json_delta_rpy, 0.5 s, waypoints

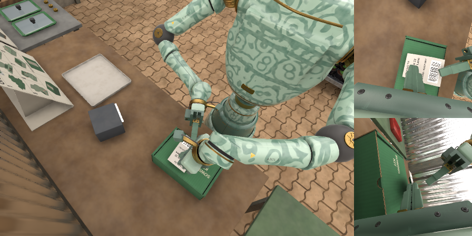R 482 -27 129, 84 53 -13, 14 1 99, 0. L 568 -9 167, 3 -42 -91, -100 -6 0, 0. Base. Camera 776 90 773, -43 -29 -85, -65 75 7

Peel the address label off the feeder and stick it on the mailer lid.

{"right": {"position": {"x": -3.3, "y": 0.0, "z": -24.2}}, "left": {"position": {"x": -1.2, "y": 0.7, "z": -59.2}}, "base": {"forward": -0.1, "left": 0.0, "turn_left": 0.0}}
